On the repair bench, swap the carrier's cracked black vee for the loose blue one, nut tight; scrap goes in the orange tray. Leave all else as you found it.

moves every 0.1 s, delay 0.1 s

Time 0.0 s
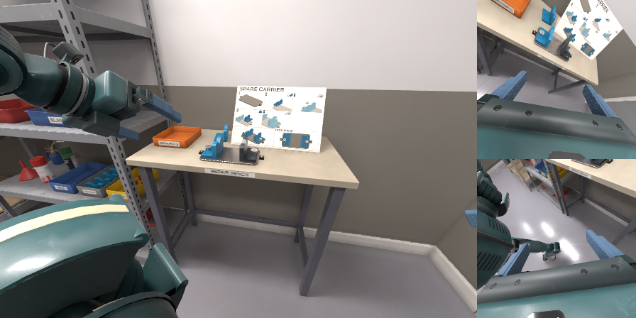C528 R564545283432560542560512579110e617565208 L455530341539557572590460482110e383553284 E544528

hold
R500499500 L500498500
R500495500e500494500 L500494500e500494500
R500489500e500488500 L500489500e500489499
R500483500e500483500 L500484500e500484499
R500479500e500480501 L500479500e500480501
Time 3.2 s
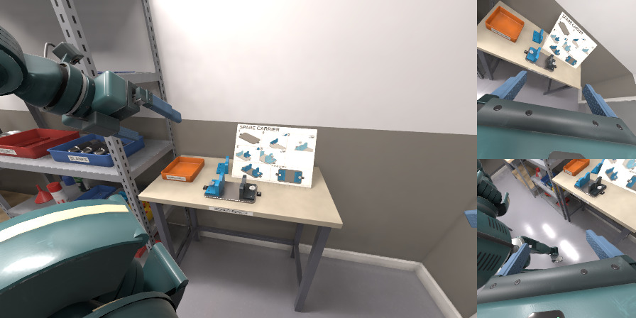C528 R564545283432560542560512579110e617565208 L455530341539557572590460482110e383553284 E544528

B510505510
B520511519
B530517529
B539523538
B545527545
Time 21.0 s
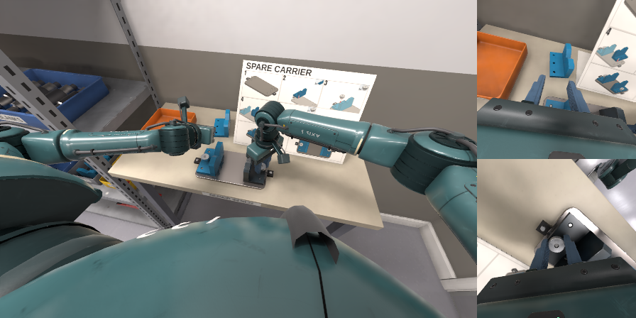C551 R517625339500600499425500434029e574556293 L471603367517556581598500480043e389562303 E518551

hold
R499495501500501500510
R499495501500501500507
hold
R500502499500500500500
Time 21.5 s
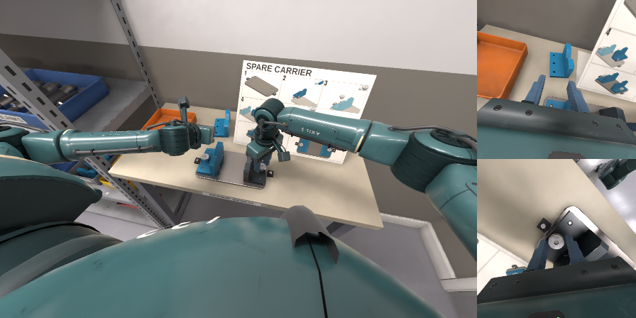C551 R516624340500600500425500434036e574556293 L471603367517556581598500480043e389563303 E518551

R500502499500504500500
R500502499500522500500
R500502500500541500500
R501502500501551500500e501508498
R500501500501553499500
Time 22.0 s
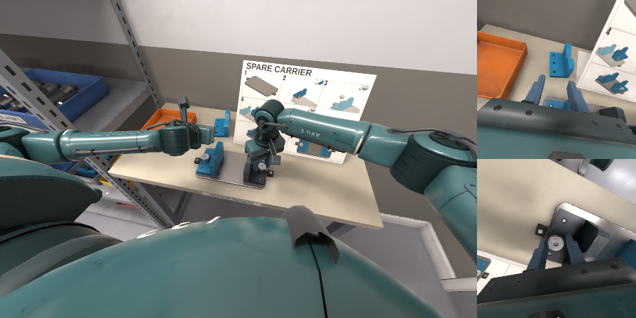C551 R516625339500600500402500479036e574558292 L471603367517556581598500479043e389563303 E518551

R500501500500553499500
R500502500500553500500
R500501500500553500500
R501500500500553500500
R500500500501553500500
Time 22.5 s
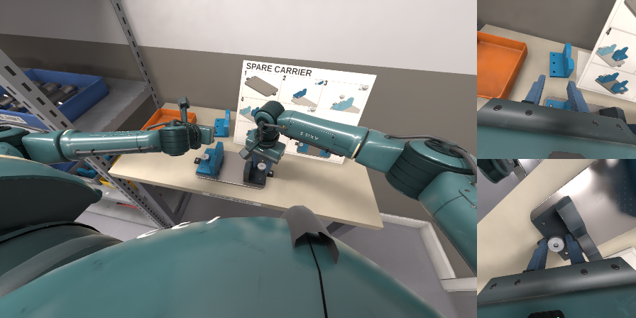C551 R516625339500600500428500569036e574560292 L471603367517556581598500479043e389563303 E518551

R500501499501553499500e500509497
R500500499500553499500
R500500500500553500500
R500500500500553500500
R500500500500553500500
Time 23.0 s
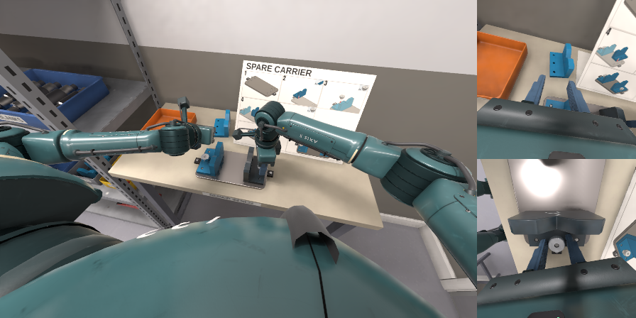C551 R516625339500600500517500599036e574564290 L471604367517556581598500479043e389563303 E518551

R500500500500553499500
R500500500500553499500
R500500500501553499500
R500500500501553499500e498511496
R500500500500553499500
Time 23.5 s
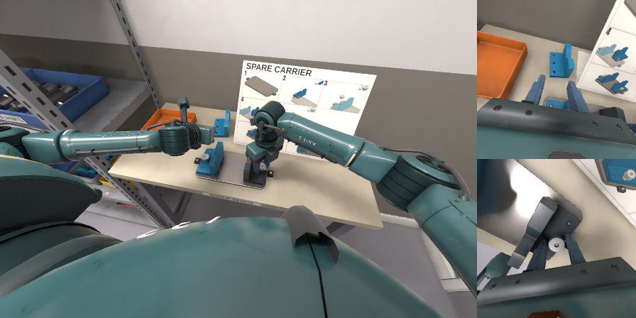C551 R516625339500600500591500541036e573568289 L471603367517556581598500479043e389563303 E518551

R500500500500553500500
R500500500501553500500
R500501500501553499500
R500501500500553499500
R500500500500553499500
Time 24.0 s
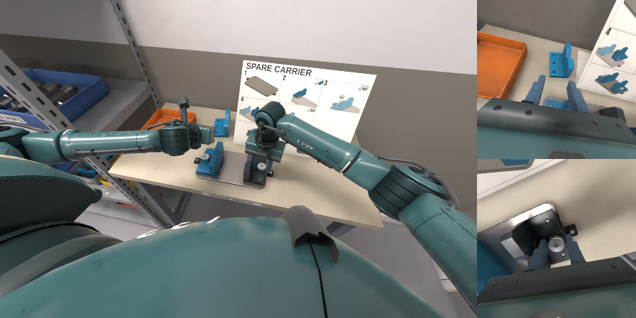C551 R516625339500600500585500447036e571573288 L471603367517556581598500479043e389562303 E518551

R500500500500553499500
R500500500500553500500
R500500500500553500500e494513494
R500500499500553499500
R500501499500553499500
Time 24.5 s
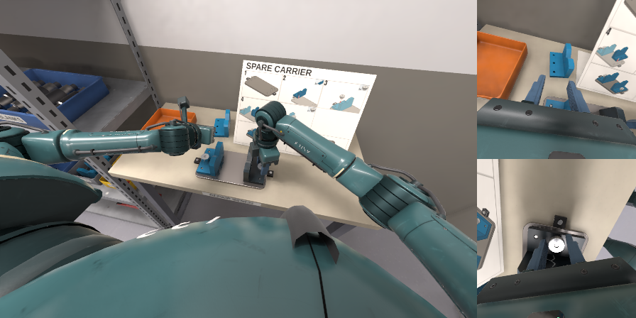C551 R516625339500600500504500400036e568579285 L471603367517556581598500479043e389562303 E518551

R500500500501549499500
R500500500500531499500
R500500500500512500500
hold
R500500500500500500464
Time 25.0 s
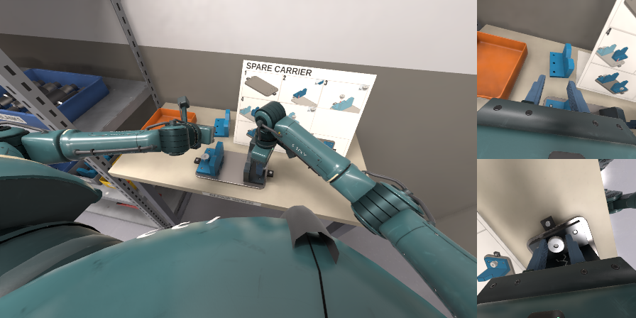C551 R516625339500600500457500410036e567581284 L471603367517556581598500479043e389562303 E518551

hold
hold
hold
R500500500500496500500
R500499500500478500500
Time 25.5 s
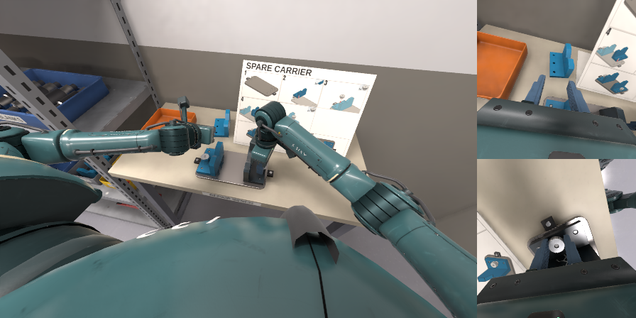C551 R516625339500600500459500409029e566581284 L471603367517556581598500480043e389562303 E518551

R500499500500458501500
R499498500500449501500
R499498500500447501500
R499497499500447501500
R499497499499447501500
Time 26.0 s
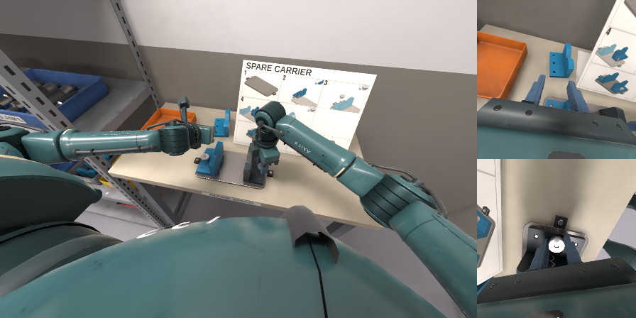C551 R516625339500600500544500410029e570575286 L471603367517556581598500480043e389562303 E518551

R499496499499447500500
R499496499500447500500
R499495499500447501500e503492503
R499495499499447501500
R500495499499447501500
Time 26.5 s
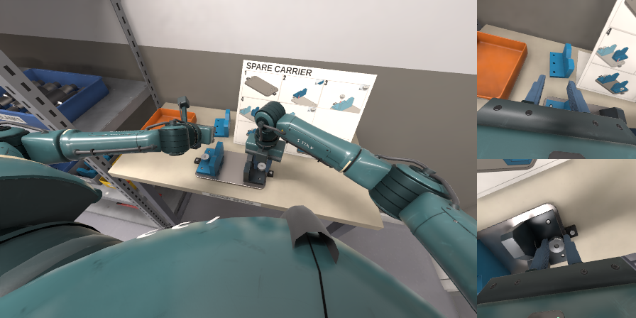C551 R516625339500600500599500486029e572571288 L471603367517556581598500480043e389562303 E518551

R500495499500446501500
R500495499500446500500
R500495499500447500500
R500495499499447501500
R500495499499447500500
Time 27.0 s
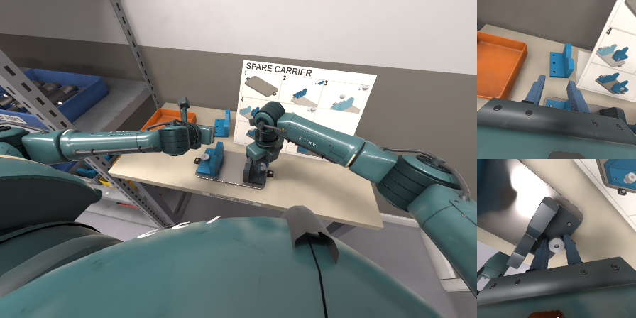C551 R516625339500600500567500575029e573566290 L471604367517556581598500480043e389562303 E518551

R500495499499447500500
R500495500499447501500
R500495500499447501500
R500495500500447501500
R500495500500447500500e501496501
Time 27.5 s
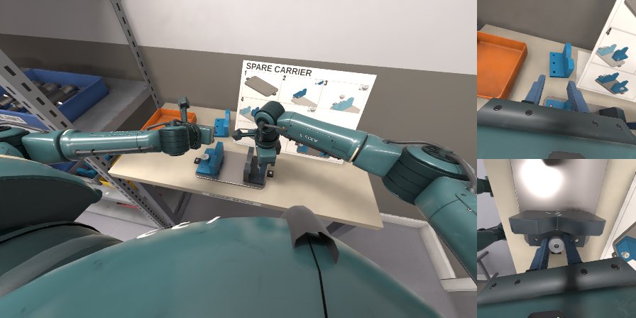C551 R516625339500600500476500597029e574562291 L471604367517556581598500479043e389563303 E518551

R500495500500447500500
R500495500500447500500
R500495500500447500500
R500495501499447501500
R500495501499447501500
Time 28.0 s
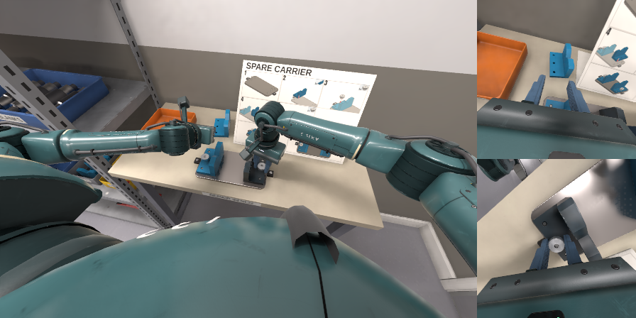C551 R516625339500600500406500534029e574560292 L471603367517556581598500479043e389562303 E518551

R500495501500447500500
R499495501501447500500
R499495501501447501500
R499495501500450501500
R499495501500468500500
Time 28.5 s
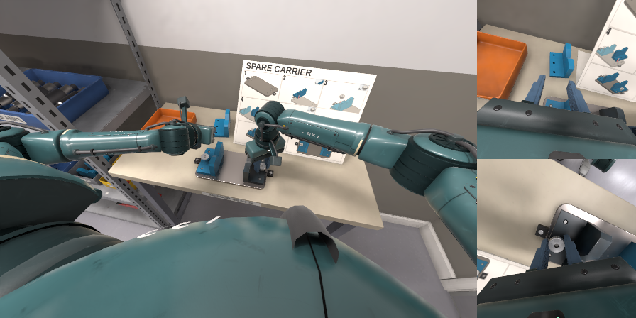C551 R516625339500600499418500443029e574557292 L471603367517556581598500480043e389562303 E518551

hold
hold
hold
R499495501501500500510
R499495501501500500507
R499496500500500500500
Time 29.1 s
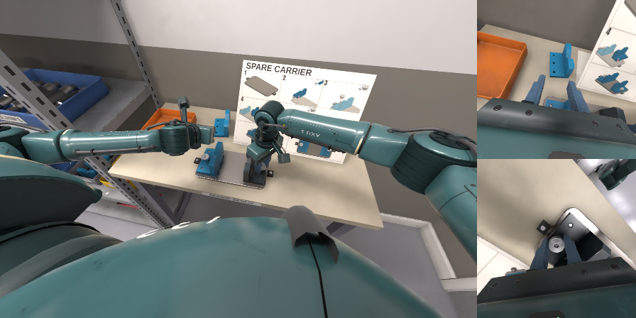C551 R516624340500600500425500434036e574556293 L471603367517556581598500480043e389562303 E518551

hold
R501502499500512500500
R501502499500533500500
R500502499500547500500
R500502500500552500500
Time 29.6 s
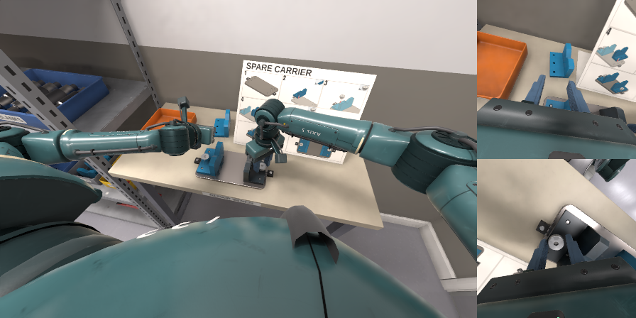C551 R516624339500600500408500460036e574557293 L471603367517556581598500479043e389563303 E518551

R500502500500553499500
R501502500500553499500e499509498
R500502500500553500500
R500501500501553500500
R500500500501553499500
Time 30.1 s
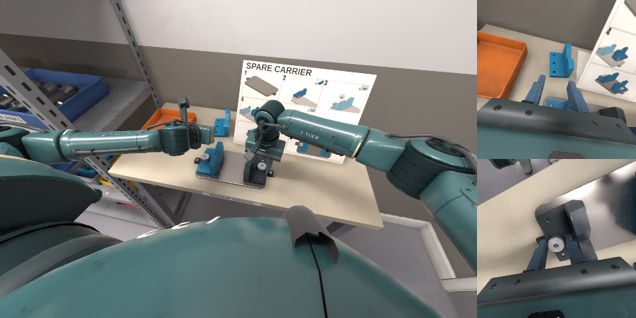C551 R516625339500600500416500554036e574560292 L471603367517556581598500479043e389562303 E518551

R500500499500552499500
R500500500500552500500
R500500500501553500500
R500500500500553500500
R500500500500553500500
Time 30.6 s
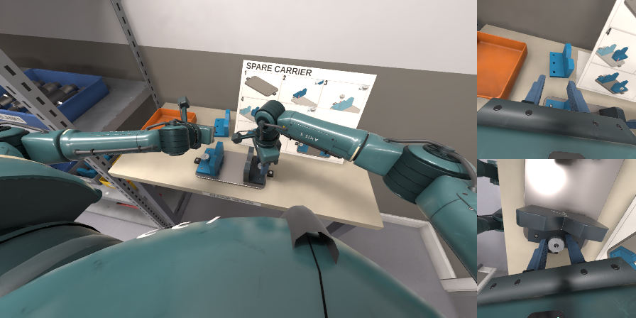C551 R516625339500600500496500600036e574563291 L471603367517556581598500479043e389562303 E518551

R500500500500553499500e498509497
R500500500500552499500
R500500500500553499500
R500500500501553499500
R500500499501553499500
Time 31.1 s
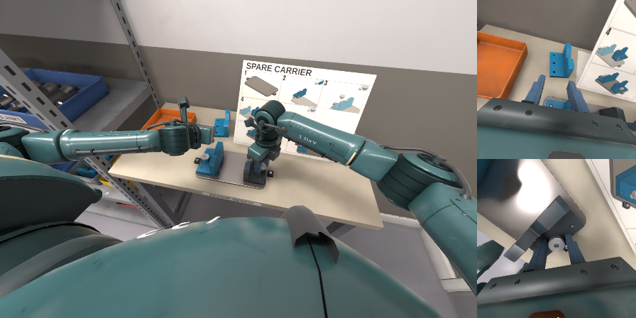C551 R516625339500600500581500559036e573567290 L471603367517556581598500480043e389562303 E518551

R500500500501552500500
R500500500500552500500
R500501500500553499500e495512496
R500500500500553499500
R500500500500553500500
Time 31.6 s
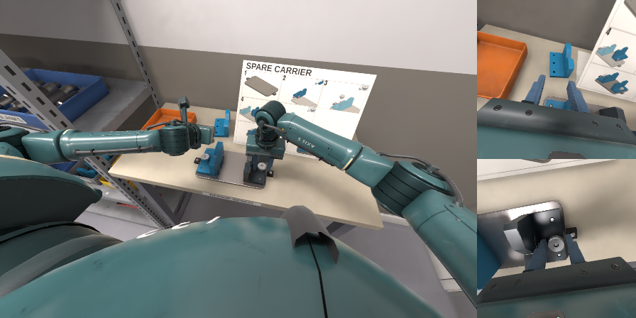C551 R516625339500600500594500467036e571572288 L471603367517556581598500479043e389562303 E518551

R500500500501553500500
R500501500500552499500
R500500500500552499500
R500500500500553499500
R500500500500541499500
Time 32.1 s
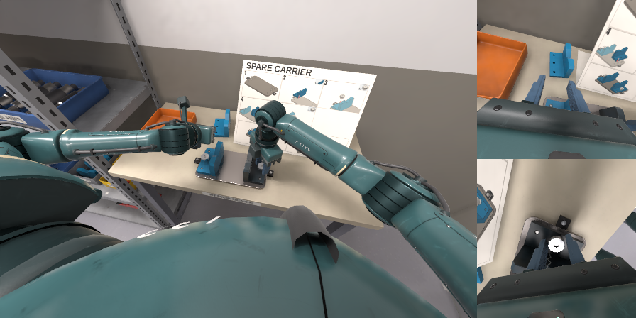C551 R516625339500600500526500403036e569577286 L471603367517556581598500479043e389562303 E518551

R500501499500520500500
R500500500500506500500
hold
R500500500500499500464
hold
